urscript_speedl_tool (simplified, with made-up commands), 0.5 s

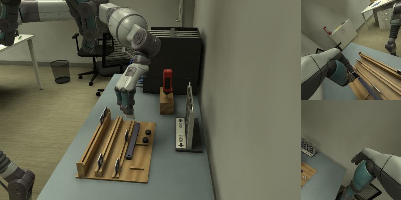R -170 94 397, 0 100 0, 100 0 -8, 119, tips 21 -14 152, 30 130 154, 6 130 155. L -83 451 775, 2 100 -2, 45 1 89, 0, tips 21 -47 153, 29 -67 154, 6 -68 154. Base. Camera 1433, 0 47 88, 100 0 0

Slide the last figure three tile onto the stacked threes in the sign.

right: speedl(in_tool([0.000, 0.000, 0.000, 0.00, 0.00, 0.00]), a=5)
right: rq_move(0)
right: set_thumb([0.000, 0.000, 0.000])
right: set_index([0.000, 0.000, 0.000])
right: set_middle([0.000, 0.000, 0.000])
left: speedl(in_tool([-0.058, 0.101, -0.046, 0.00, -0.01, -0.72]), a=5)
left: rq_move(255)
left: set_thumb([0.000, 0.000, 0.000])
left: set_index([0.000, 0.000, 0.000])
left: set_middle([0.000, 0.000, 0.000])
set_base([0.000, 0.000, 0.000])
